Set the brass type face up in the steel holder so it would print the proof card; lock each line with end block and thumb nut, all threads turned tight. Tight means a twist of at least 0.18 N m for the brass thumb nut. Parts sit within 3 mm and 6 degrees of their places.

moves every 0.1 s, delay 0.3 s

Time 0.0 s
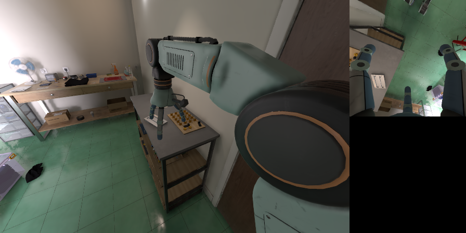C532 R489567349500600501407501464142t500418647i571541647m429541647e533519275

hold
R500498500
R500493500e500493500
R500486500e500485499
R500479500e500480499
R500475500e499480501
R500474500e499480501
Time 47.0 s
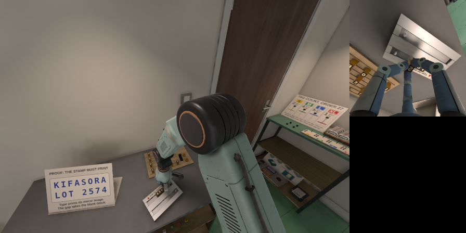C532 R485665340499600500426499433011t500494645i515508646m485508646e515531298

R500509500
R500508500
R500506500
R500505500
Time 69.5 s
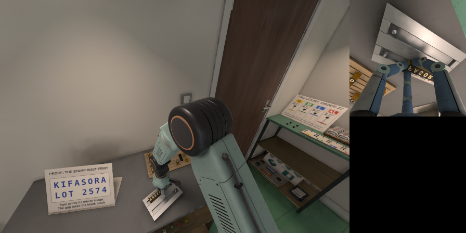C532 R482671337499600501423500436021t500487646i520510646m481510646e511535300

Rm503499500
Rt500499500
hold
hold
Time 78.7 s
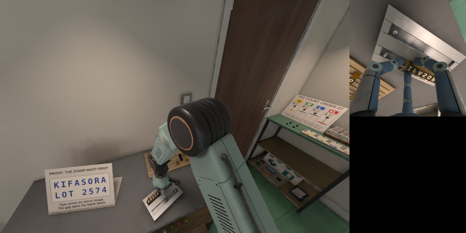C532 R482671337501600500425501434031t500478646i520511646m478512646e511535300

hold
R500495500
R499490502
R496485507500501500500
R493483514500503500500
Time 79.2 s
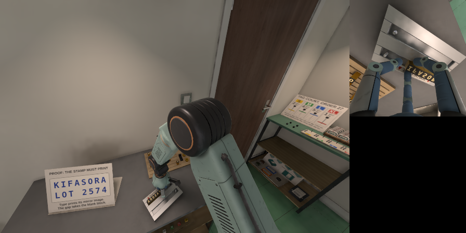C532 R482671337501600500425501434028t500478647i520511646m481511647e511534300

R488487524501504499500
R484493534501505499500
R480498542501506499500
R478500546501507500500
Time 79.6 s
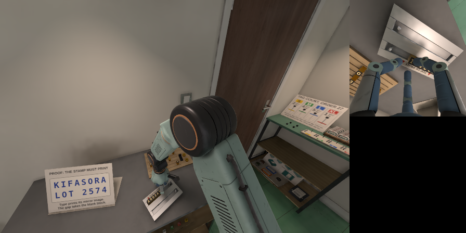C532 R479664343502600501422502437028t500478647i520511646m481511647e512534299

R477500548502507500500
R478500547502507499500
R477500547502507499500
R477501547502508500500
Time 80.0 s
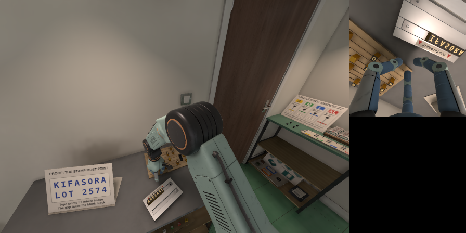C532 R470664362503600502416503445028t500478647i520511646m481511647e507543308

R477502548503508500500
R477503547503507500500
R479505543502506500500
R482507538502505500500
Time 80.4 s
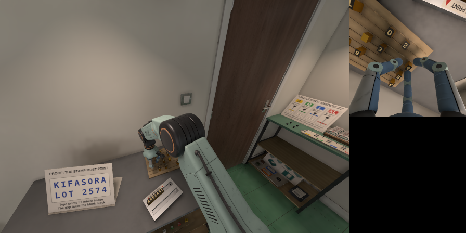C532 R461664380504600503411505454028t500478647i520511646m481511647e501559318

R486507529502504500500
R490505519502503501500
R495503510
R498501504
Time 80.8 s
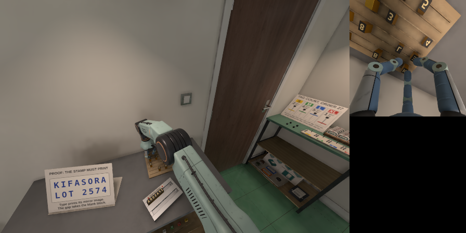C532 R453666397506600504408507462028t500478647i520511646m481511647e496582325

hold
hold
hold
R500502501
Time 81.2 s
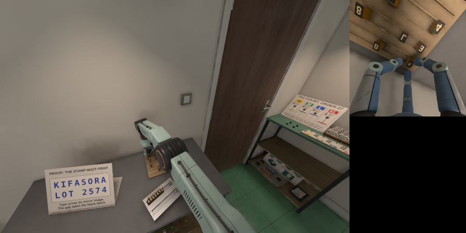C532 R451667401505600506407507464028t500478647i520511646m481511647e495587326

R500505501
R500508501
R500509501
R500507500
